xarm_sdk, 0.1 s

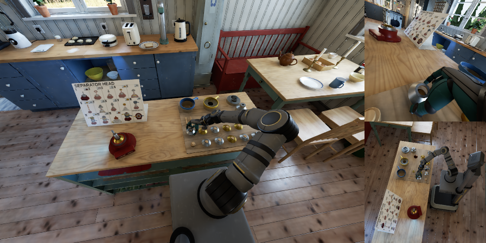R 455 25 42, -24 35 -91, 81 59 1, 36, tips 13 5 105, 13 71 106, 5 37 59. Base. Head -8 52. Camera 14 147 725, 61 -9 -79, -15 -99 0
arm.set_servo_cartesian([454.6, 24.5, 42.2, 179.2, -24.9, 126.5])
arm.set_gripper_position(378)
arm.move_thumb(12.6, 5.1, 104.6)
arm.move_index(12.7, 70.5, 105.6)
arm.move_middle(5.2, 36.6, 59.3)
base.move(0.0, 0.0, 0.0)
head.move(-8.5, 52.0)

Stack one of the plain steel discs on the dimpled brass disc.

arm.set_servo_cartesian([454.1, 49.9, 65.0, 178.8, -25.3, 127.2])
arm.set_gripper_position(353)
arm.move_thumb(12.5, 6.8, 104.7)
arm.move_index(12.8, 68.5, 105.6)
arm.move_middle(5.2, 36.6, 59.2)
